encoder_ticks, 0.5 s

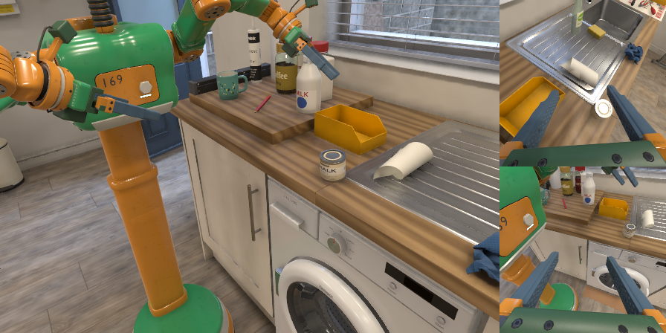R joints 74 45 -48 94 -47 90 -48, 314 -42 256, -31 80 -51, 95 30 -9, 80. L joints 122 -11 91 129 112 79 -83, 353 425 231, 68 32 -65, 59 -78 23, 80. Torso joints 860. Camera 917 -198 457, -73 47 -50, 57 82 -7
2891,2562,1497,3113,1510,3073,1503,80,3433,1923,3083,3516,3327,2951,1104,80,860

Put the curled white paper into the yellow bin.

2892,2562,1497,3112,1511,3074,1503,80,3273,1955,3297,3139,3394,2548,1721,80,860
